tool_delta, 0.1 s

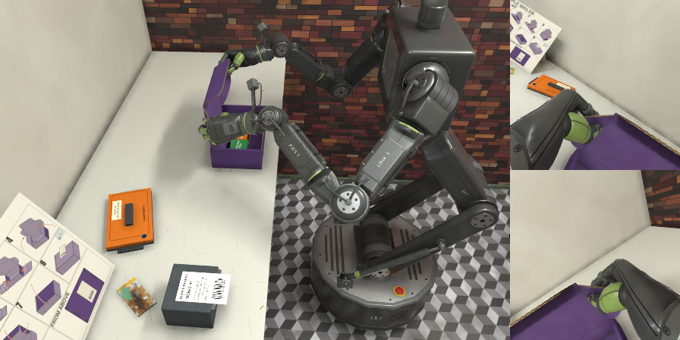R -133 716 1253, -62 41 -67, -73 0 68, 0, tips 15 38 124, 20 51 125, 3 51 125, -13 52 122, -28 53 109. L -156 718 989, -51 42 75, 83 1 56, 0, tips 14 -38 124, 20 -50 125, 4 -52 124, -12 -52 121, -27 -53 110. Base. Camera 1711, -2 68 73, 100 2 0

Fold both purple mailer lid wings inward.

R501494503484501508500t501517493i500492497m501495498r500497499l500499500 L500505503517500491500t503481493i499515494m500501500r500503499l500502499 B500500500
